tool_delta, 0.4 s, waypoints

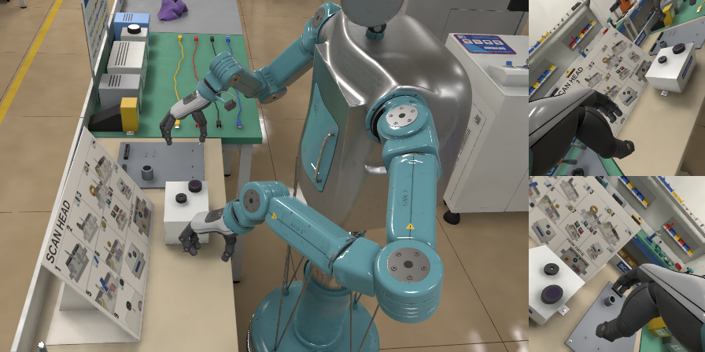R -142 791 1081, 0 100 0, -99 0 -17, 71, tips 15 4 124, 24 90 125, 6 90 126. L -44 782 683, 0 100 0, 96 0 -29, 49, tips 15 -15 124, 24 -78 125, 6 -79 125. Base. Camera 1775, 6 64 77, 100 -9 0

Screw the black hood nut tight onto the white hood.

R471496492501500486501t500499500i500500500m499500500 L500500500500500500499t500500500i500500500m500500500 B500500500
